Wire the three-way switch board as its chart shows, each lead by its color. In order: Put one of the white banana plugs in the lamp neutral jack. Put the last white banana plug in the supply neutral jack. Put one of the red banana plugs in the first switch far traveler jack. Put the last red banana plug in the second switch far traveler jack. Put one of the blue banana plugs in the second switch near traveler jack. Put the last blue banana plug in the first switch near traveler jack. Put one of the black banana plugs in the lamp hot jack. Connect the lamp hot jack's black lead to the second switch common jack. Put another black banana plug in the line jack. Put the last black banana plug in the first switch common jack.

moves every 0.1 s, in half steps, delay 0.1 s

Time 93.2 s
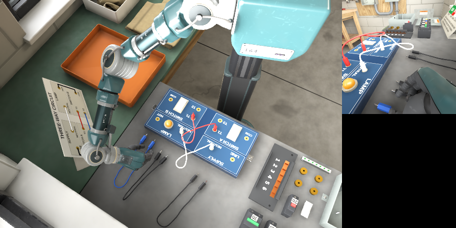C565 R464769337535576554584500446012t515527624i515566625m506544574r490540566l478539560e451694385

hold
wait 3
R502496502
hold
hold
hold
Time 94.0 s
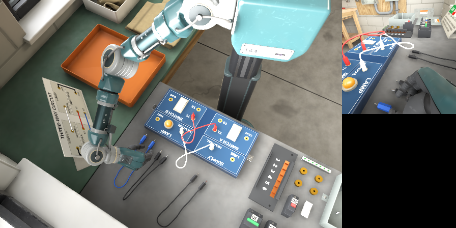C565 R463769337535577554584500446012t515527624i515566625m506544574r490540566l478539560e451694385

R509504517
R514508529498502500500
R517514536
R516516529500502500500
R512522519500502500500
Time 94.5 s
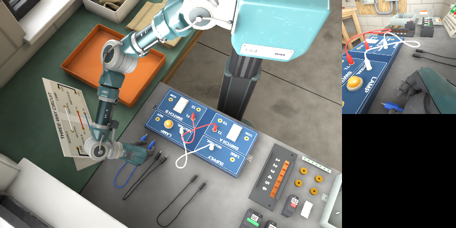C565 R466772342535577553584500445012t515527624i515566625m506544574r490540566l478539560e451693390

R507524507
R504524502
R502518500
R502510502
hold
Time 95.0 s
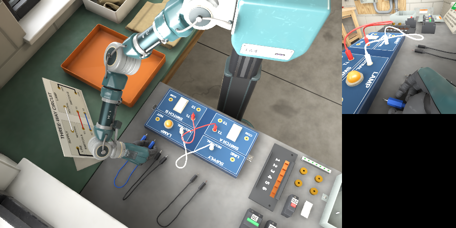C565 R466777343536577553583500444012t517528624i515566625m506544574r490540566l478539560e453696389

Rt498500500
Rt498504500i500495500
R504504502
hold
Rt498504500i500494500
Rt498504500i500494500
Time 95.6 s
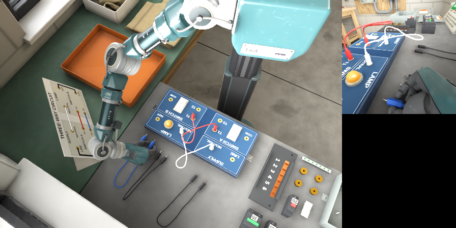C565 R467777343536577553583499445008t517530624i515563626m506544574r490540566l478539560e453696389

Rt498504500i501493500
Rt498505500i501492499
Rt498505500i501492499
Rt498507498i501491497m500500499
Rt499518493i503480491m500500497r500500497l501500498
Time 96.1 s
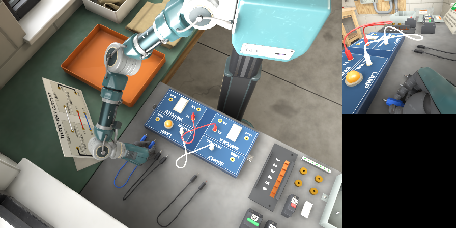C565 R466777343536577553583499445002t517534625i516558627m506544574r490540566l478539560e453696389

Rt501528487i506470485
Rt501531485i506469484m500500497r500500497l501500497
Rm500500497r500500497l501500497
Rm500500497
Rm500500497r500500497l500500498
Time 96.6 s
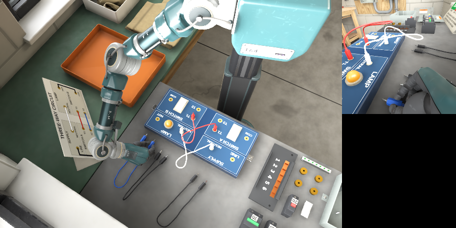C565 R466777343536577553583499445000t517535624i516556626m506544570r490540563l479539557e453696389

Rm500500497r500500497l500500498
hold
R504502504m500500497r500501497l500501498
R504494504e501502506
R504482504i506469484m500500497l500501498e497498512
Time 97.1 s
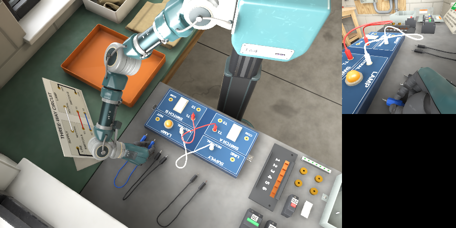C565 R466777343536577553583499445000t517535624i516556626m506544566r490540558l479540553e453696389

R504468504t502527489i505471486m500501498r500501499
R502456504t502519493i504479491m500501498r500501499l500501498
R500448504t502513496i503484494m500501498
R498440502498498502500r499501499l500501499
R494430503494496505500t502515495r499501499
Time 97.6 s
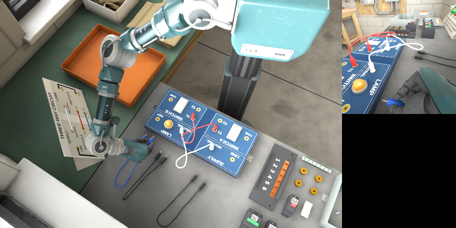C565 R466767343535577553583500445001t516534624i516557626m506545562r490542556l478541551e450692394

R494418505487492509500t501515495
R493408507481488510500
R493400511477486510500
R491394515475484510500t502518494i502481492m500500501r500501500e462398541
R489396517473484508500t503521492i503478490
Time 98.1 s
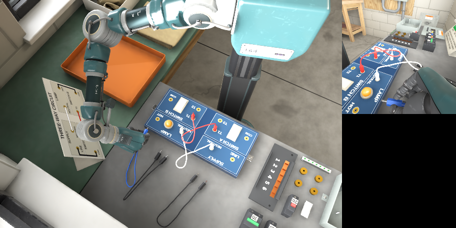C565 R463746344524587544588499453001t516534624i517557626m506545562r490543556l478542550e441675403

R491420515477486506500t503518494i503481493e467370513
R501448506482488504500t503521492i504479491e470368479
R504464504486490503500t503524490i504476489
R497466508488492505500t503527489i504473487
R491466509487494507500t503524490i504476489e502406476
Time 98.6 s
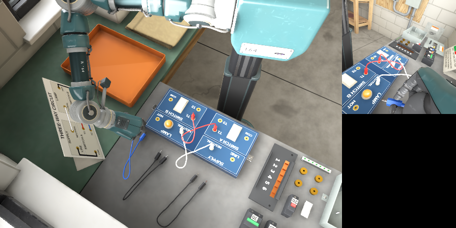C565 R462730346515594530593497464001t517534624i517556626m507545563r490543556l478542550e432640402

R493462511483492507500t502522491i503478490m500500499r500500499e509442509
R492442519471484508500t502517495i503484494e521410516
R486416527459476511500t502515495i502485494
R484402529449472512500
R483406535445470509500t502517494i502483493
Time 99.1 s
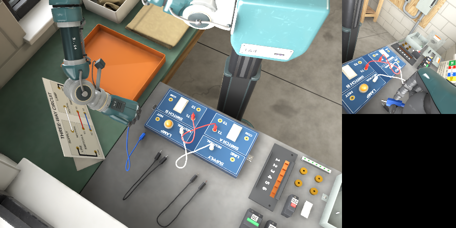C565 R458715348505600507597497478002t517534624i516556626m507545562r490543555l478542550e437612401

R481414539445468507500t502520493i503480492m500500501
R478420542446468504500t502523491i504477490
R474434546446468500500t503526489i505475488
R474452550446468498500t503528488i505472486
R476478548452472496500t504531486i506469484
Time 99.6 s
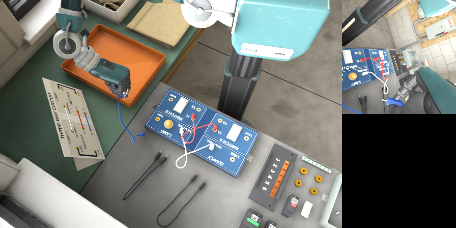C565 R452694357505592460600497506001t517535624i516556626m507545563r490543555l478542550e451596423

R481500541458476497500
R485516533466480497500
R492524527470482498500t503525490i505476489m500500499
R502534530474482496500t501516494i503483493
R511544535474484496500t501515495i503485494
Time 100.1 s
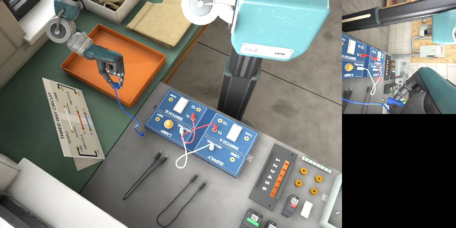C565 R448695366518574435597499525001t518535624i516556626m507545562r490543555l478542550e454603435

R525560536480492496500
R540574531488500497500e487540509
R554582523494510498500t501517494i502483493m500500501
R563582515498516500500t502520493i503480492
R575578512502520500500t502523491i504477490
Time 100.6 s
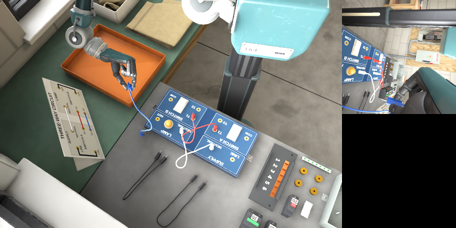C565 R457712374521563426596500527001t518534624i516556626m507545562r490543555l478542550e452613438

R585572513502522500500t502526489i503474488
R597564514502528500500t504528488i501471485
R603554515500530500500t505531486i505469484e513538531
R583536511502526500500e517534532
R556522507502516500500
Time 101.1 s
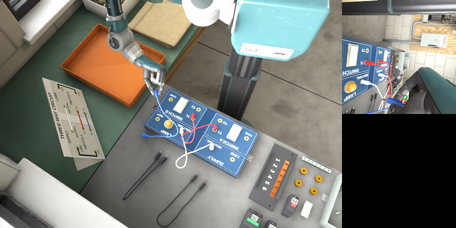C565 R479729377503564423600500504001t518535624i516556626m507545563r490543555l478542550e452621441

R536514505502512500500
R530514500500510500500t502524490i505475489m500500499e501516506
R532512499498510498500t501516494i503483493e474506474
R534510501500510498500t501514495i503485494e446502431
R534512503502510498500e425508391
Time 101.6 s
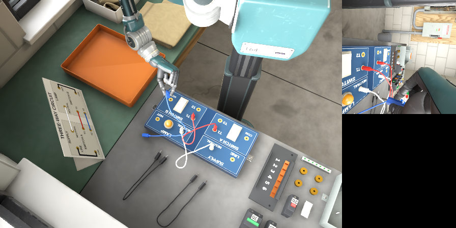C565 R488733378495563423600500494001t518535624i516556626m507545562r490543555l478542550e453625444

R540520501502514498500t500515495e420532375
R548530502500518500500e427572365
R554536504500522502500e444604373
R558540507502524502500
R562548507502524502500t501517494i502482493m500500501e492648401
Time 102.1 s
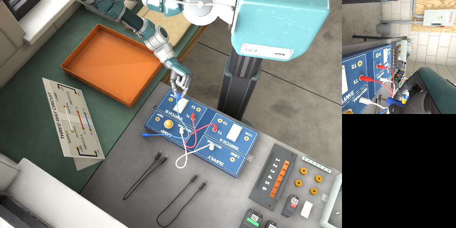C565 R498739380485564425598499480001t518534624i517557626m507545562r490543555l478542550e435638414

R566554507502524502500t502520492i503479491e516654429
R568554508500524502500t502523491i504476490e533642467
R562546507500522500500t502526489i505474488e543616496
R552540506500518500500t502529487i506471485e539586511
R540536503502514500500t501525490i505475488e533560517
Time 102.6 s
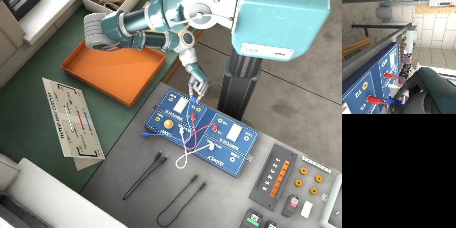C565 R513752381470564429592500461001t518535624i516556626m507545563r490543555l478542550e439674399

R526534500502508500500t500516494i503483493m500500499e524538520
R516530499500504500500t500515495i503485495e517522517
R508526499e509512509
R504520498
hold
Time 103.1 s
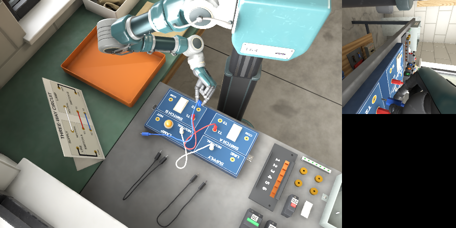C565 R518760382466564431590500456001t518535624i517557627m507545562r490543555l478542550e446684403

hold
hold
R502500500
hold
hold
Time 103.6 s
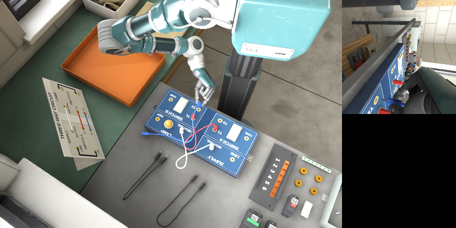C565 R518760382466564431590500456001t517535624i517557627m507545562r490543555l478542550e446685403

hold
R500502498496500500500
R496504498490500497500
R494506500486500497500
R496508500486500499500
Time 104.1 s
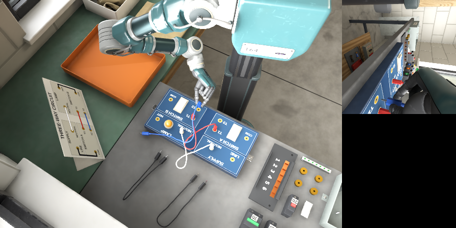C565 R517761381467561428590497456001t517535624i517557627m507545562r490543555l478542550e446685403

R500508498490500499500
R502508498
R500506500
hold
Rt502515495i501484493m500500501
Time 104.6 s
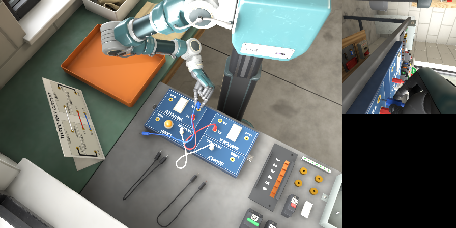C565 R516763381467557425590494456001t517535624i517557627m507545562r490543555l478542550e448687403

hold
hold
R502500498
hold
R502502496
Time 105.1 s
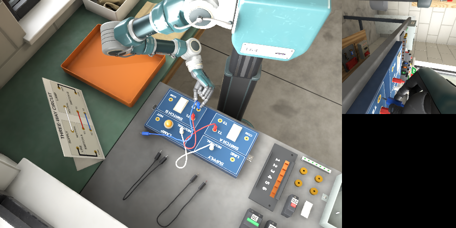C565 R516763381467557425590494456001t519534624i516556626m507545563r490543555l478542550e448687403

hold
hold
hold
R502498498503502508500
R504496498507502515500t500515495
R506494499511500517500
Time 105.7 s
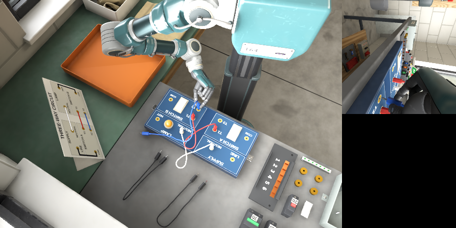C565 R516763381466557425590496456001t519534624i516556626m507545563r490543555l478542550e448688403

R504496500511500515500
R502500500507500511500
R502504500
hold
hold
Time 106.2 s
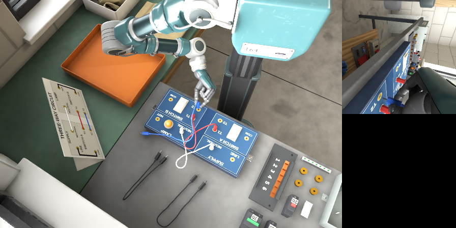C565 R517762381460558429589508456001t518534624i516556626m507545563r490543555l478542550e448688404

hold
R502506498
R502512498
R502514498t499515495
R502512498
R500510500
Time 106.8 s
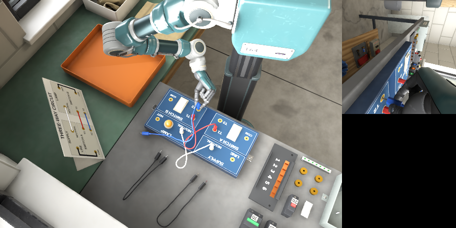C565 R517764381460558429589508456001t518534624i516556626m507545563r490543555l478542550e449689403

R498512502
R496514502t500518494i503481493
R496514502t501521492i504478491
R496516502t502523491i505475489
R496516502t503525489i506471486
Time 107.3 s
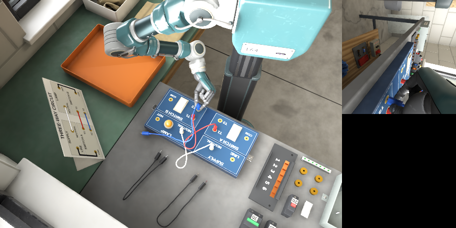C565 R516767381460558429589508456001t516536624i516558626m507545563r490543555l478542550e449689403

R496516502t503527488i506468484
R496516502t504528487i507467483
R496516502
Rt504528487
hold
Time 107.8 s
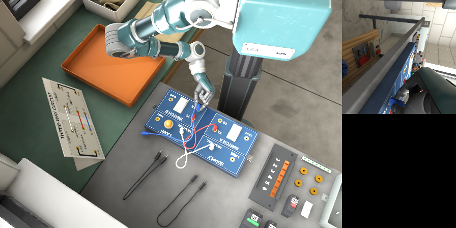C565 R516768382460557428589507456000t514537623i516558626m507545563r490543555l478542550e450690403

hold
R498504500
R500498498
R502496498
R502496498t503522491i505474488
Rt500508497i501491497
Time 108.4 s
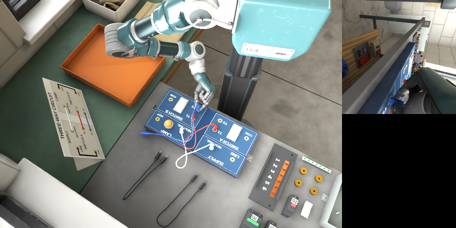C565 R516768381460558429589508456000t515536624i516558626m507545563r490543555l478542550e450690403

Rt499500500i500501500
Rt499499500i500501500
Rt499498500i500502500
Ri500502500
Rt499495500i499506499m500500502r500499501l500499501
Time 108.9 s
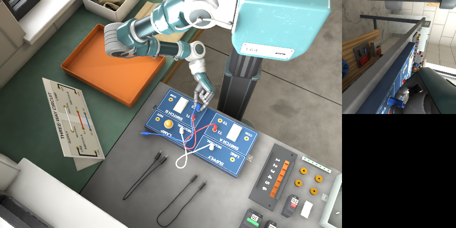C565 R516768381460558429589508456004t515534624i516561627m507545563r490543555l478542550e450690404

Rt500494500m500501504r500497503l500499503
Ri499504499m500499505r500499505l501497504
Rt501499501i500501500m499498507r500499504l501498506
R502500500t501498501i500502500r500499507l501499503
R503498506t500497500i500502500m500499505r500499505l501500502e502504496
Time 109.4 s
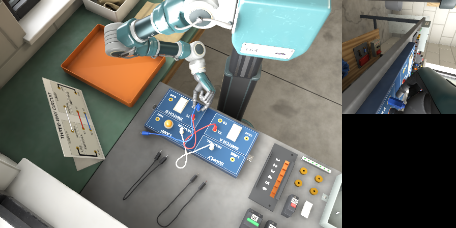C565 R516768381460558429589508456012t515528624i515566626m506544570r490541560l478539556e450690403

R509496513t500497500m500500502r500500504l501500502
R514490521m500500502r500500502
R520480530l500500502
R521466534
R520456530l500500501
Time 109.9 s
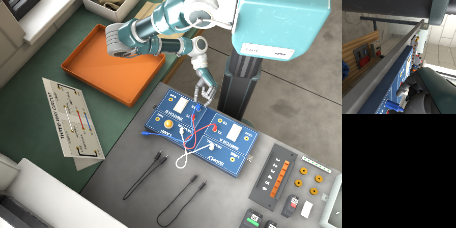C565 R519765387460558429589508456016t515525625i515568626m506543573r490540566l479539558e451691405

R512454521l500500501
R507458511
R504474504
hold
hold
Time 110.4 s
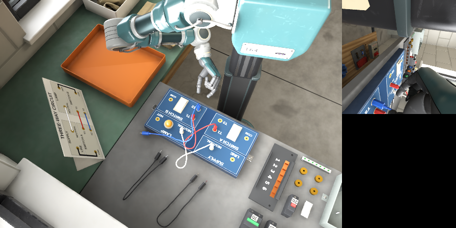C565 R521756391460558429589508456016t515525625i515568626m506543574r490540566l478539559e450689408

hold
Rt500499500i500502500
Rt500491501i499511501
Rt500478501i499524501
Rt500469500i500531499
Rt501472498i501526497
Rt500482497
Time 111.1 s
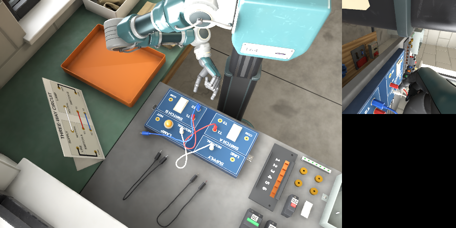C565 R521756391460558429589508456047t514505626i514592627m506543574r490540566l478539559e450689408

hold
Rt500498499
hold
R500488498t500506501i500494501
R498466496500496500500t500510501i500489501
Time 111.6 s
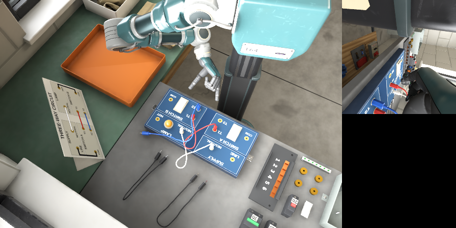C565 R521756391460558429589508456070t515488623i515604624m506543574r490540566l478539559e450689408

R491446493504486496500i500495501
R481436486511472493500t500507500e436390495
R472436478513456489500t500502500i500500499
R468440473515446485500t500509501i500492501r500500499
R468452473515446483500t500501501i500499500r500501500
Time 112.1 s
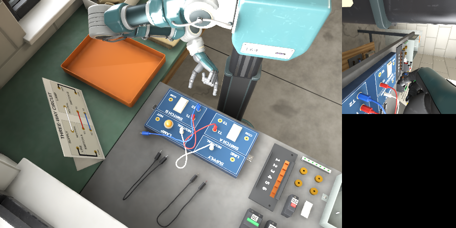C565 R518743388476564427596506473055t515500624i515597626m506543574r490540566l478539559e439669407

R474464478515452485500i500499500
R477476482513458487500r500500501
R479482484513460489500t500499499
R477486484513464491500
R477488482513466491500
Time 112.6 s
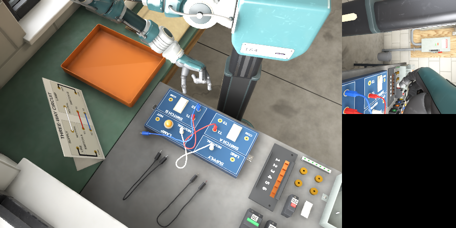C565 R512735383513573433599494513052t515501625i515593626m506543574r490540566l478539559e434633410

R480488480515466489500
R480488478517460489500
R478488476519456490500
R474490472521452490500
R469490465525448492500
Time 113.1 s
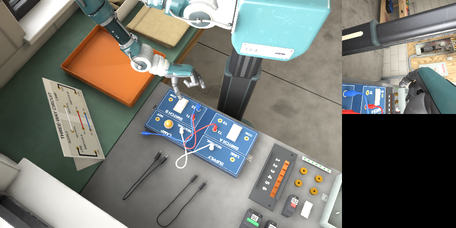C565 R507732378539579452589482543052t515501624i515593626m506543574r490540566l478539559e434625405

R463492459528442498500
R459496456527440508500
R458502454523442518500
R456506452516444527500
R456512452507446535500
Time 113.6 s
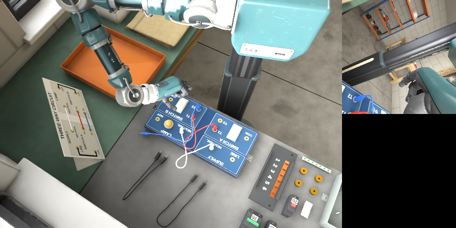C565 R498730370552585494560469574052t515501624i515593626m506543574r490540566l478539559e433642403

R460516453497448540500
R462522455489448539500
R463528457483448539500
R463536461481448537500
R463546461479446532500e510532455
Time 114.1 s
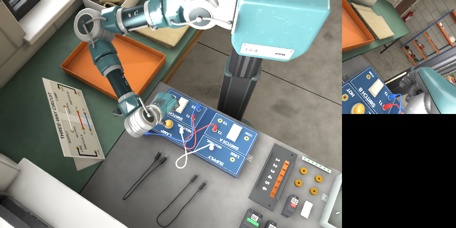C565 R485736359521597509529485595052t515501624i515593626m506543574r490540566l478539559e437670397

R463558463482446529500e506518452
R461570465486448525500e508518454
R464576471490460519500e513526469
R474576478495478510500
R481568486498492504500
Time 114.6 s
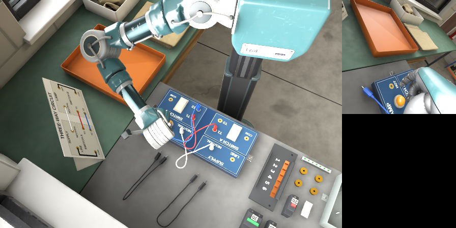C565 R473751350495600500488500599052t515501624i515593626m506543574r490540566l478539559e440677387

R488556495
R494540500
hold
hold
R504498500
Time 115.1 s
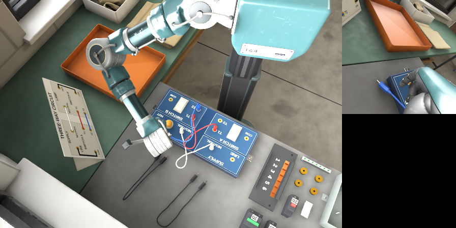C565 R469764348493600499485500599052t515501624i515593626m506543574r490540566l478539559e443682385

hold
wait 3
R504498504
hold
hold
hold
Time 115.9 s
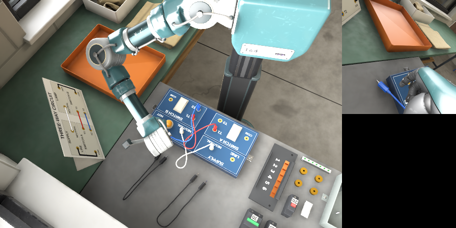C565 R470764348494600499485500599052t515501624i515593626m506543574r490540566l478539559e443682385

R490506503500500502500
R478514504
R476524504500502502500
R482528502500502502500
R492530501
R500528502
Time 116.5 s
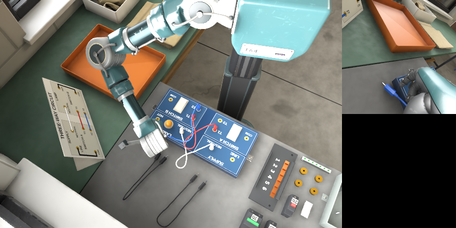C565 R465768349492600499486500599052t515501624i515593626m506543574r490540566l478539559e443682386

R504526502
R504532504
R504532504
hold
hold
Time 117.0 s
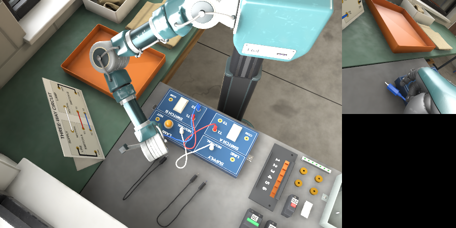C565 R464770348491600503485496599054t515501624i515595625m506543574r490540566l478539559e445684383

Ri501496501
hold
Rt500504501i501495501
R503530508t500511501i501488502m500500499r500500498l501500499
R503532508t501520500i502479501m500500497r500500497l501500497
